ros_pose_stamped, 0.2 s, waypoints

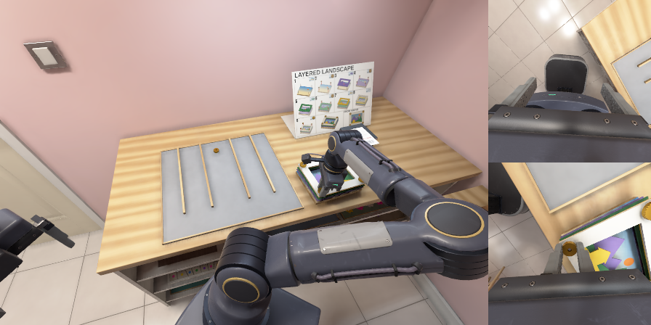R -57 -579 74, 1 0 -100, 36 -93 0, 23. L 376 -12 292, 0 0 -100, 0 -100 0, 110. Base. Head -64 48. Camera 4 -73 691, 29 -61 -74, -90 -43 0
right_pose: {position: {x: -0.0568, y: -0.5787, z: 0.0738}, orientation: {x: -0.983, y: -0.184, z: -0.004, w: 0.002}}
right_gripper: {position: 0.0229}
left_pose: {position: {x: 0.3758, y: -0.0120, z: 0.2918}, orientation: {x: -1.000, y: 0.000, z: 0.000, w: 0.001}}
left_gripper: {position: 0.1100}
base: {forward: 0.0000, left: 0.0000, turn_left: 0.000}
head: {pan: -1.126, tilt: 0.833}

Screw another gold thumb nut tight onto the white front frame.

right_pose: {position: {x: -0.0561, y: -0.5786, z: 0.0738}, orientation: {x: -0.999, y: 0.048, z: -0.004, w: 0.001}}
right_gripper: {position: 0.0000}
left_pose: {position: {x: 0.3762, y: -0.0123, z: 0.2918}, orientation: {x: -1.000, y: 0.000, z: 0.001, w: 0.000}}
base: {forward: 0.0001, left: 0.0000, turn_left: 0.000}
head: {pan: -1.123, tilt: 0.834}
